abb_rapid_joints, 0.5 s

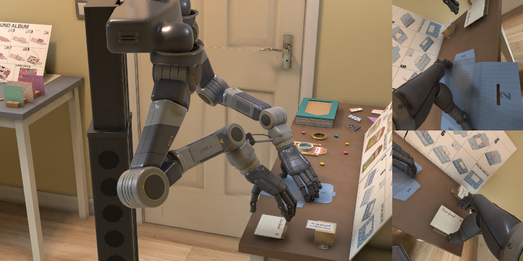R joints -72 -43 36 128 -11 -75 67, 327 -218 62, 2 0 -100, 95 -32 2, 84, tips 15 -3 125, 21 96 125, 4 96 126, -12 96 122, -27 95 107. L joints 46 37 -99 89 42 -45 -24, 436 12 -6, 17 5 -98, -35 94 -2, 96, tips 14 37 106, 21 -130 107, 4 -131 108, -13 -131 105, -31 -124 85. Torso joints 630. Base. Camera 100 -1560 857, 2 92 -38, 100 -2 -1
T_ROB_R: MoveAbsJ [-71.6,-42.5,35.8,128.3,-11.4,-74.9,67.4], vmax, fine, tool0;
T_ROB_R: g_MoveTo 83.6;
T_ROB_R: Set_thumb [15.2,-2.6,124.6];
T_ROB_R: Set_index [20.9,95.8,125.5];
T_ROB_R: Set_middle [4.0,96.3,125.5];
T_ROB_R: Set_ring [-12.4,96.1,121.7];
T_ROB_R: Set_little [-27.4,94.6,107.1];
T_ROB_L: MoveAbsJ [45.5,37.4,-99.0,89.5,41.6,-45.2,-23.5], vmax, fine, tool0;
T_ROB_L: g_MoveTo 96.0;
T_ROB_L: Set_thumb [14.5,36.7,105.8];
T_ROB_L: Set_index [21.4,-130.1,106.8];
T_ROB_L: Set_middle [3.6,-131.3,107.5];
T_ROB_L: Set_ring [-12.7,-130.7,104.6];
T_ROB_L: Set_little [-30.6,-124.1,84.6];
Set_torso [630.2];
Set_base [0.0,0.0,0.0];

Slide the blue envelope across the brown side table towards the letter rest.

T_ROB_R: MoveAbsJ [-71.6,-42.6,35.9,128.2,-11.3,-74.7,67.3], vmax, fine, tool0;
T_ROB_R: g_MoveTo 83.2;
T_ROB_R: Set_thumb [15.4,-2.2,123.9];
T_ROB_R: Set_index [20.5,96.2,125.2];
T_ROB_R: Set_ring [-12.4,96.3,121.7];
T_ROB_R: Set_little [-27.8,97.2,105.8];
T_ROB_L: MoveAbsJ [44.1,37.3,-98.8,88.8,41.9,-45.4,-23.6], vmax, fine, tool0;
T_ROB_L: Set_thumb [17.0,35.6,107.2];
T_ROB_L: Set_index [22.3,-129.2,107.6];
T_ROB_L: Set_middle [6.8,-127.2,110.6];
T_ROB_L: Set_ring [-12.6,-130.4,104.2];
T_ROB_L: Set_little [-30.9,-124.8,83.3];
